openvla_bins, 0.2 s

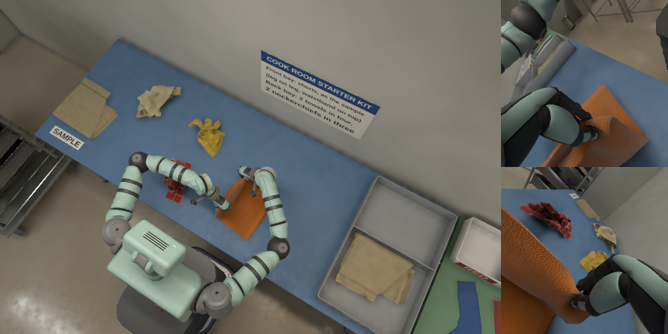R -29 45 1663, -5 30 95, -77 -62 15, 1, tips 12 28 105, 18 44 106, 3 41 107. L -123 184 1614, -3 31 95, -86 -50 14, 2, tips 12 -29 105, 18 -44 106, 1 -43 105. Base. Camera 1707, -2 -34 -94

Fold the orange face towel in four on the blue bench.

134 133 130 130 125 129 0 128 128 128 128 128 128 128 128 128 135 134 130 129 127 128 0 128 128 128 128 128 128 128 128 128 128 128 128
